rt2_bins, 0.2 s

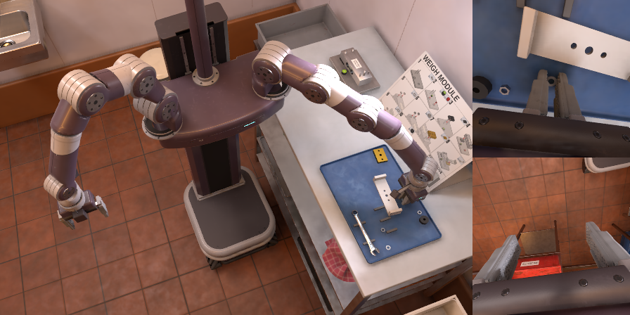R 239 -499 243, 0 0 -100, 0 100 0, 94. L 486 526 16, 0 0 -100, -100 5 0, 14. Base. Camera 909 -225 1496, -48 15 -87, 37 93 -4

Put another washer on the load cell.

0 128 128 128 128 128 128 0 127 129 141 128 128 128 221 128 128 128
